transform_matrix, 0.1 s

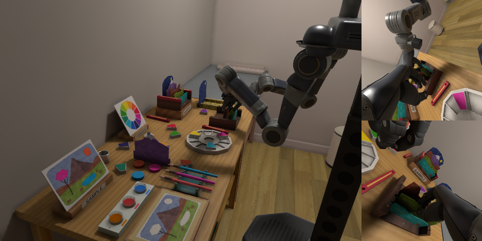R 462 -68 87, 23 -23 -95, 97 16 19, 0, tips 15 41 125, 24 55 126, 6 55 125, -10 41 57, -22 41 52. L 431 101 153, 36 -11 -93, 13 99 -7, 13, tips 15 -33 125, 24 -60 125, 6 -61 126, -10 -40 66, -21 -39 59. Base. Camera -83 1232 621, 51 -76 -41, -82 -58 4
right matrix: -0.112 0.968 0.227 0.462 0.960 0.164 -0.228 -0.068 -0.258 0.192 -0.947 0.087; gripper: 0.000; thumb: 0.015 0.041 0.125; index: 0.024 0.055 0.126; middle: 0.006 0.055 0.125; ring: -0.010 0.041 0.057; little: -0.022 0.041 0.052
left matrix: -0.926 0.125 0.357 0.431 0.090 0.989 -0.114 0.101 -0.367 -0.074 -0.927 0.153; gripper: 0.013; thumb: 0.015 -0.033 0.125; index: 0.024 -0.060 0.125; middle: 0.006 -0.061 0.126; ring: -0.010 -0.040 0.066; little: -0.021 -0.039 0.059
base: 0.000 0.000 0.000

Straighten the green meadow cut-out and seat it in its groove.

right matrix: -0.111 0.968 0.226 0.463 0.960 0.164 -0.229 -0.068 -0.258 0.192 -0.947 0.088; thumb: 0.016 0.053 0.120; index: 0.022 0.049 0.124; middle: 0.006 0.049 0.123; ring: -0.011 0.042 0.056; little: -0.021 0.041 0.052
left matrix: -0.926 0.125 0.357 0.431 0.090 0.989 -0.114 0.101 -0.367 -0.073 -0.927 0.153; gripper: 0.014; middle: 0.006 -0.062 0.126
